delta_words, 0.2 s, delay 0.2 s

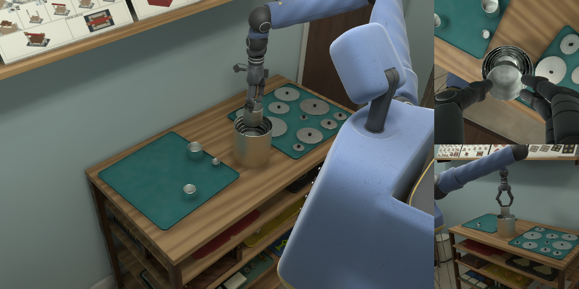R 138 955 1456, 0 100 0, 32 0 95, 50, tips 0 -37 176, 15 36 178, -15 36 178. Base. Camera 2081, 0 63 78, 100 1 0

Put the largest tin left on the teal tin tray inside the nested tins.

R right 1 down 10 near 1 close 15t500532489i500476493m500475493 B500500500
